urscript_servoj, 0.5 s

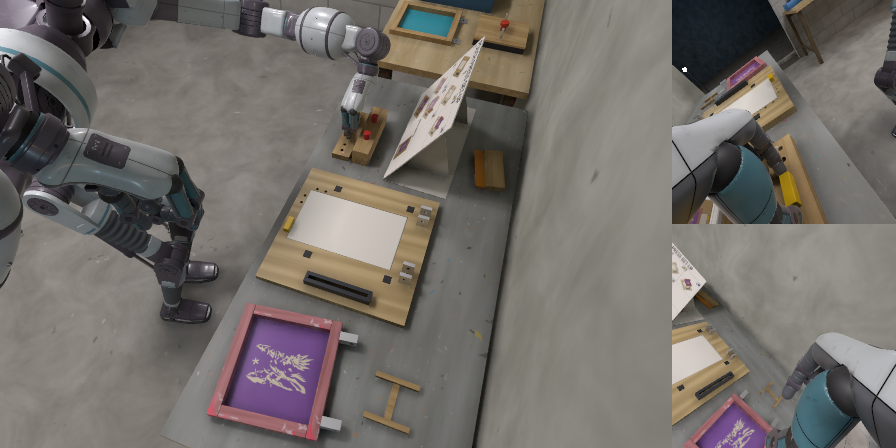R joints 32 79 48 120 90 -109 23, 442 -535 518, 0 0 -100, 100 0 0, 26, tips 22 26 153, 22 90 155, 9 54 93. L joints 77 38 -52 83 98 -86 -75, 720 161 42, 0 -5 -100, 32 95 -5, 25, tips 22 -26 153, 22 -89 155, 9 -54 93. Torso joints 461. Base. Camera 672 -872 997, 0 57 -82, 100 0 0
servoj([0.5542, 1.3808, 0.8349, 2.0947, 1.5758, -1.9096, 0.4047]) # right
rq_move(199) # right
set_thumb([0.022, 0.026, 0.153]) # right
set_index([0.022, 0.090, 0.155]) # right
set_middle([0.009, 0.054, 0.093]) # right
servoj([1.3438, 0.6670, -0.8999, 1.4441, 1.7074, -1.5064, -1.3131]) # left
rq_move(201) # left
set_thumb([0.022, -0.026, 0.153]) # left
set_index([0.022, -0.089, 0.155]) # left
set_middle([0.009, -0.054, 0.093]) # left
set_torso([0.461])
set_base([0.000, 0.000, 0.0000])

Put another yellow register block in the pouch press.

set_thumb([0.022, 0.026, 0.154]) # right
rq_move(240) # left
set_thumb([0.023, -0.045, 0.149]) # left
set_index([0.025, -0.069, 0.150]) # left
set_middle([0.009, -0.053, 0.089]) # left
